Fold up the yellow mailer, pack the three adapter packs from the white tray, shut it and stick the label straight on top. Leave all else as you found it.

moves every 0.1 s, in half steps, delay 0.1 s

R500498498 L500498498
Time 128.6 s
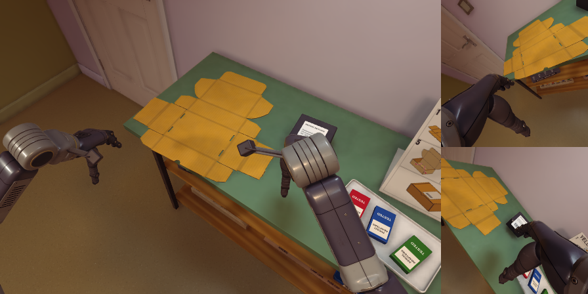C553 R537642338500600500525500597096t515488623i521606624m504606625r487607622l472604602e569634261 L421655355500600500475500403096t515512623i521394624m504394625r487393622l472396602e358649300

B501503498
B502510494
B505520489
B507530484
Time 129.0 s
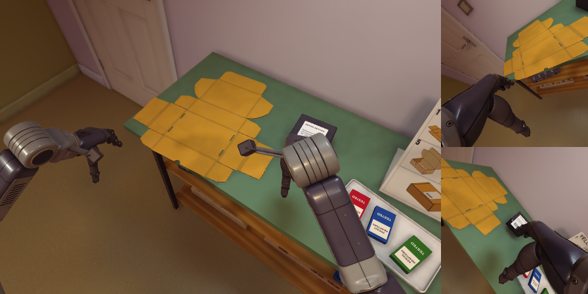C553 R537642338500600500527500596096t515488623i521606624m504606625r487607622l472604602e568634261 L422655357500600500473500404096t515512623i521394624m504394625r487393622l472396602e357649302

B509539479
B512546474
B514552470
B515558467
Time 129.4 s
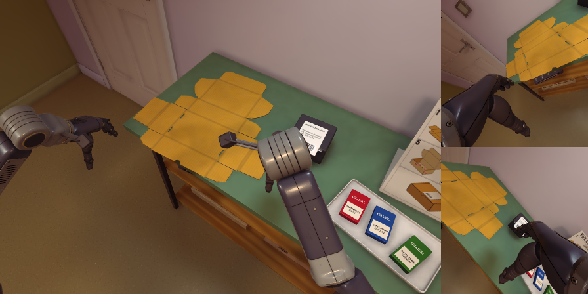C553 R528641341500600500533500594096t515488623i521606624m504606625r487607622l472604602e556634262 L415655368500600500467500406096t515512623i521394624m504394625r487393622l472396602e348649315

B516562465
B517564464
B517565464
B517564464
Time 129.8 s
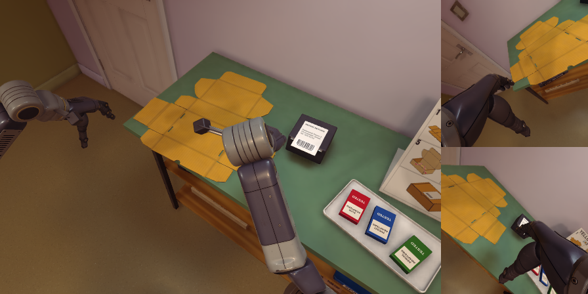C553 R517641347500600500543500590096t515488623i521606624m504606625r487607622l472604602e537634264 L408655386500600500457500410096t515512623i521394624m504394625r487393622l472396602e336649340

B516562465
B515558467
R501500496 B513553469
B512547473
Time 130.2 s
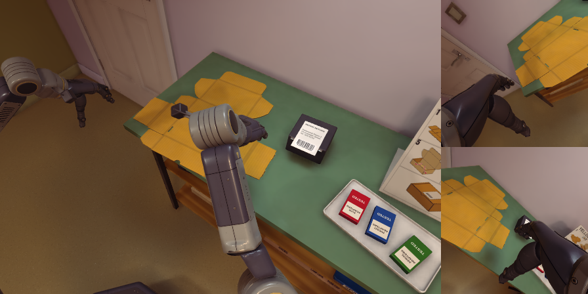C553 R506641355500600500553500585096t515488623i521606624m504606625r487607622l472604602e514634271 L402655406500600500447500415096t515512623i521394624m504394625r487393622l472396602e325649372

B510539478
B508531483
B505522488
B503512493
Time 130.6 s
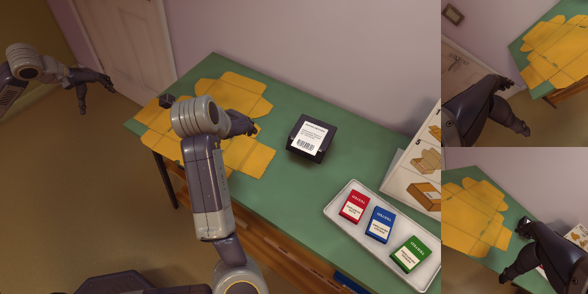C553 R501642359500600500558500581096t515488623i521606624m504606625r487607622l472604602e505634274 L400656415500600500442500419096t515512623i521394624m504394625r487393622l472396602e321648386

hold
hold
hold
hold
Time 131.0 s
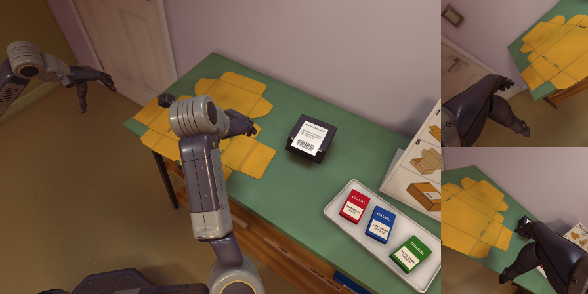C553 R502642358500600500558500581096t515488623i521606624m504606625r487607622l472604602e504634274 L401655415500600500442500419096t515512623i521394624m504394625r487393622l472396602e321649387

hold
hold
hold
hold
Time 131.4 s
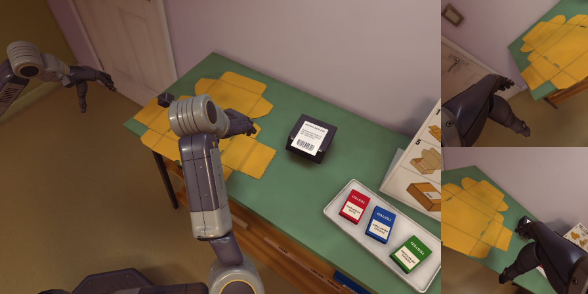C553 R501642358500600500558500581096t515488623i521606624m504606625r487607622l472604602e504634275 L400655416500600500442500419096t515512623i521394624m504394625r487393622l472396602e321649387

hold
Lt514491502i501494498m500497500
Lt545464498i502482491m500486497r499494498l499499499
Lt559435481i504473484m500477494r498484493l497496498
Lt540415461i505470477m500466485r496470483l493489492
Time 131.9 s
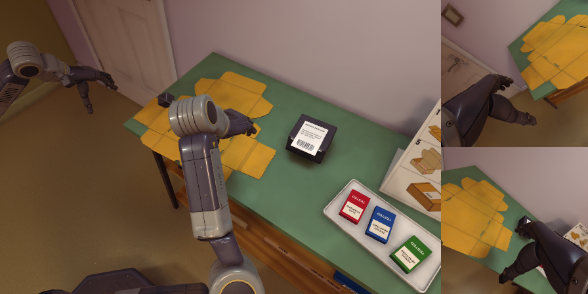C553 R501642358500600500558500581096t515488623i521606624m504606625r487607622l472604602e504634275 L400655416500600500442500419093t547491625i522383619m504384624r487389620l472396603e321649387

Lt501419454i503481484m500472484l490481483
Lt480447468m500479484r497481485l492487488
Li500497496r498491491l495494493
Lt488493498i501497496m501495495r499494494l498498497
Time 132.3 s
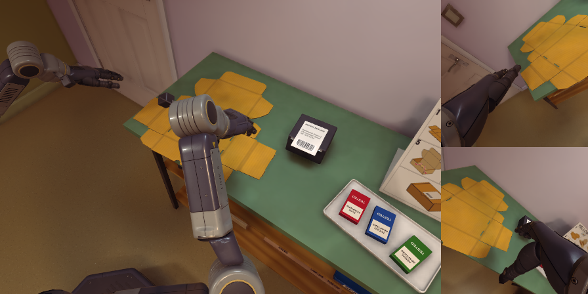C553 R501642358500600500558500581096t515488623i521606624m504606625r487607622l472604602e504634275 L400655416500600500442500419031t561399575i526359600m504348604r483358600l462380589e321649387

Lt494497500l499500499
Rt515509502i501506498m500502500 Li501497496l499497497
Rt545536498i502518491m500514497r499507498l499501499 Lt499499499
Rt559566481i504527484m500523494r498516493l497504498 Lt502500499
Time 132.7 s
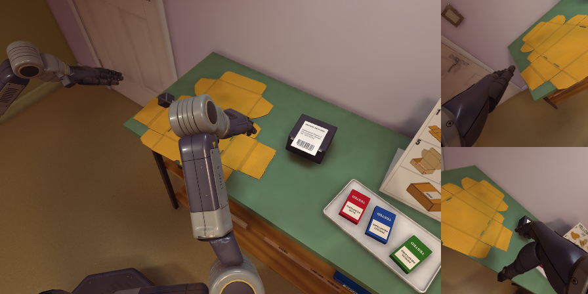C553 R501642358500600500558500581096t525493625i522609623m504608625r487607622l472604602e504634275 L400655416500600500442500419029t556396575i527359600m505347602r482355598l461380589e321649387

Rt540585461i504530477m500534485r496530483l493511492 Lt501500500l500500499
Rt500580454i503519483m501528484l490519483 Lt499500500
Rt479552469i502508491m501521484r497519484l492513488 Lt501500500
Ri501505494l495506493 Lt499500500l499496495
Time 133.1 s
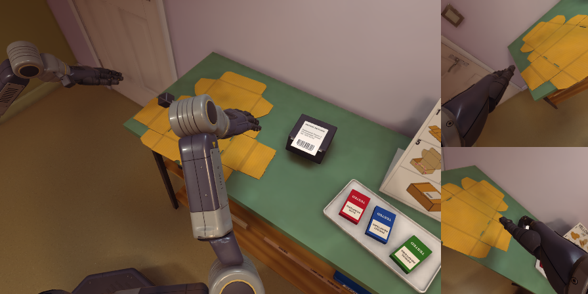C553 R501642358500600500558500581034t567595579i526640600m505648607r483639604l463619590e504634275 L400655416500600500442500419028t556396574i527359600m505347602r482355598l461381590e321649387

Rt491508495m500505495r499506494l498502497
Rt495503499l499500499 Ll499496495
R498490498l499503497e500492502 L498490498e502492500
R498474498e500476502 L498474498e502476500
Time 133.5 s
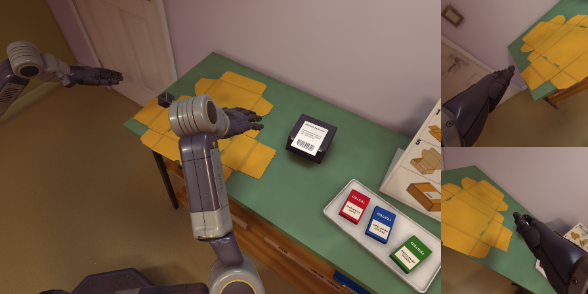C553 R501641358500600500558500581030t556603575i527644597m505653602r482645597l461619590e504634275 L400655416500600500442500419028t555396574i527359600m505347602r482355598l461379588e321648387

R498464498e500466502 L498464498e502464500
R498466498l500500499e500468502 L498466498e502466500
R500478498e500480500 L500476498e500478500
hold
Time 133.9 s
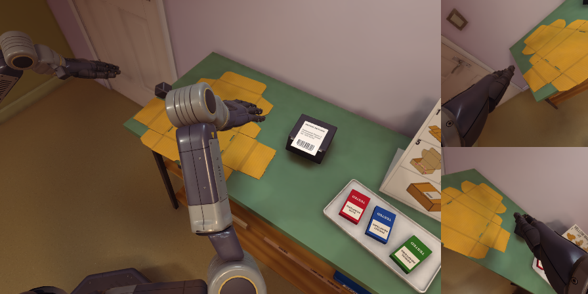C553 R501634358500600500558500581030t556604575i527644596m505653602r482645598l461620589e504628275 L400648416500600500442500419028t555396574i527359600m505347602r482355598l461379588e321642387

Rl499504495
hold
Rl499504495 L498498498
hold
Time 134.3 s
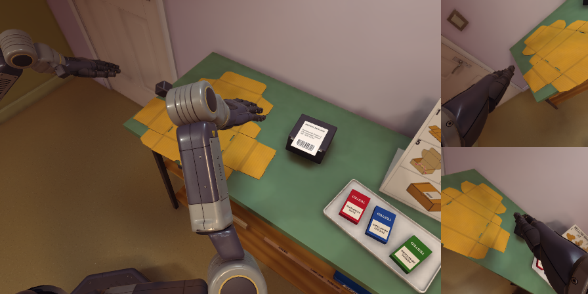C553 R502634359500600500558500581030t556604575i527644596m505653602r482645598l461621588e504627274 L400648416500600500442500419028t555396574i527359600m505347602r482355598l461379588e321641387

R496512501500496500500 L508508497500502500500
R492542511502490498500 L533530495502508498500
R491574521504482499500 L558552492503514496500
R490598527504476499500e502570486 L574566488503520496500
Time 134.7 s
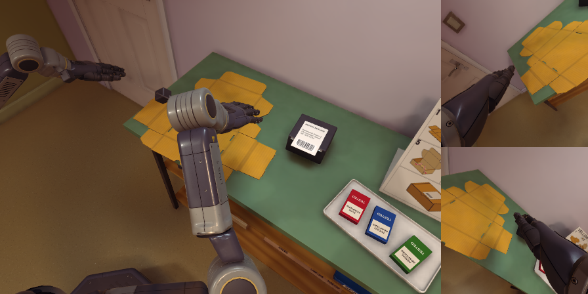C553 R500643361501600501552499585030t556604575i527644596m505653602r482645598l461621588e505634274 L407654415501600501437501422028t555396574i527359600m505347602r482355598l461379588e324645387

R488610531507472497500 L585570488505522497500
R487614533507472497500 L587574488505522497500e542538502
R487614533506474499500 L584578490505520495500l500501501e541538498
R488612531504480499500 L578584491505516495500l500498497e541544494
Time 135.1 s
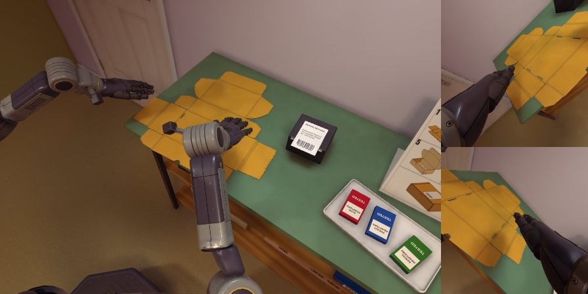C553 R498665368502600505535495593030t556604575i527644596m505653602r482645598l461621588e504647272 L424669413503600503427504432028t555396574i527359600m505347602r482355598l461379588e331652388

R489602523504488499500 L566582489503512496500e536544491
R490582515502494498500 L546574490502508498500e526538490
R493564509 L529564494e516530490
R493556505 L517558494500500498500
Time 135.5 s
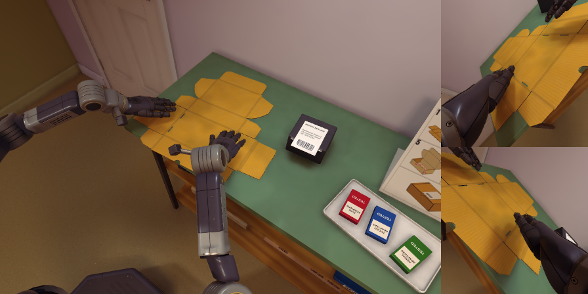C553 R496686373502600506527493596030t556604575i527644596m505653602r482645598l461621588e500660270 L437686412505600504421506439028t555396574i527359600m505347602r482355598l461379588e338660386

R495556503 L511554495l499498497
R495552503 L510552497
R496540501 L508542497
R498520500 L503520496
